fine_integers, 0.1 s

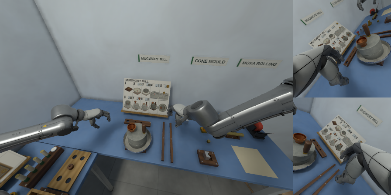R 551 -75 272, 13 6 -99, 90 42 14, 59, tips 12 13 134, 26 88 135, 7 88 135, -11 43 71. L 512 367 201, 17 -11 -98, -80 56 -20, 59, tips 12 -14 135, 26 -88 136, 7 -89 136, -11 -43 72. Base. Camera 141 16 717, 80 13 -59, 16 -99 0
55131,-7508,27158,16386,25802,1853,5937,1241,1289,13393,2579,8846,13517,687,8848,13505,-1085,4333,7124,51168,36737,20057,-13998,26929,-2723,5854,1249,-1378,13458,2566,-8844,13577,695,-8859,13563,-1059,-4344,7164,0,0,0

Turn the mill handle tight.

done
